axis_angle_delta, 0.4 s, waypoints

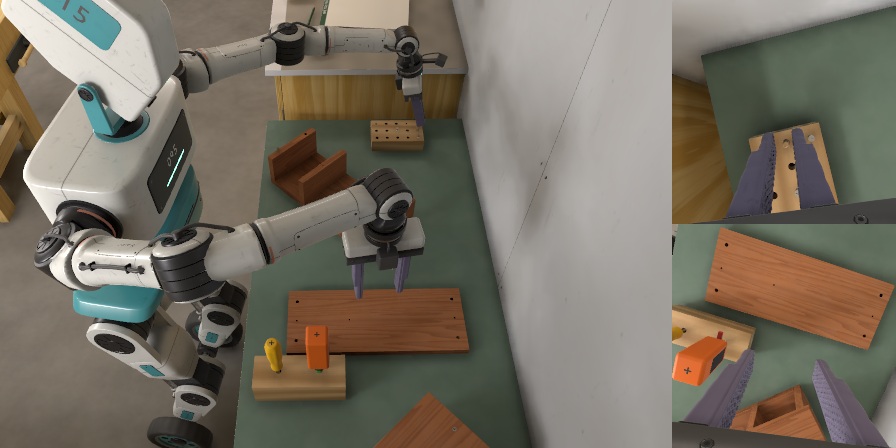R 569 -160 286, 0 0 -100, 95 31 0, 64. L 626 549 84, 25 1 -97, 6 -100 0, 19. Base. Camera 584 -727 1180, -10 61 -78, 99 15 -1

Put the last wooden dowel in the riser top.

right position: 0.0 0.0 0.0
left position: -0.3 0.0 -2.7; rotation: 0.35 -0.78 0.51 0.5
